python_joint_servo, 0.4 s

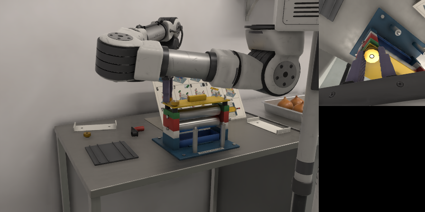R joints -36 95 75 131 -104 -98 81, 546 -174 174, 0 0 -100, 4 -100 0, 25. Torso joints 687. Base. Camera 266 776 400, 30 -92 -25, -95 -31 0
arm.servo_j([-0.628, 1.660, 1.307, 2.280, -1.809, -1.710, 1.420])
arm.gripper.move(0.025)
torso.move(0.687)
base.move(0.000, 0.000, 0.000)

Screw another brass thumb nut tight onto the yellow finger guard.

arm.servo_j([-0.623, 1.670, 1.313, 2.273, -1.817, -1.710, 2.345])
arm.gripper.move(0.000)
torso.move(0.688)
